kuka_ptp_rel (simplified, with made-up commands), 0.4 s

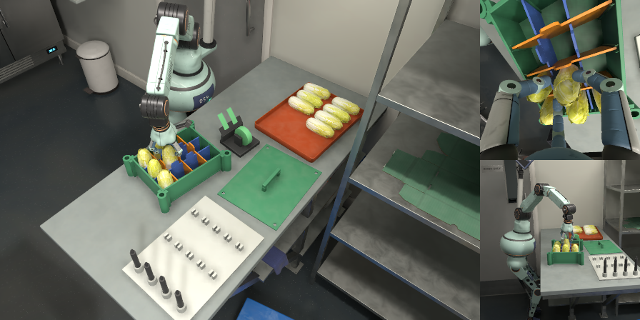R joints 55 42 70 7 76 2, 318 -454 141, -12 18 -98, 49 -84 -22, 43, tips 0 -24 145, 30 13 146, -29 12 146. Torso joints 281. Base. Camera 1125 -1050 1152, -42 53 -74, 78 63 1

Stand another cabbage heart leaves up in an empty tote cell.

PTP_REL {A1 -0.18, A2 1.43, A3 0.91, A4 0.10, A5 -2.33, A6 -0.11}
GRIP(28.0)
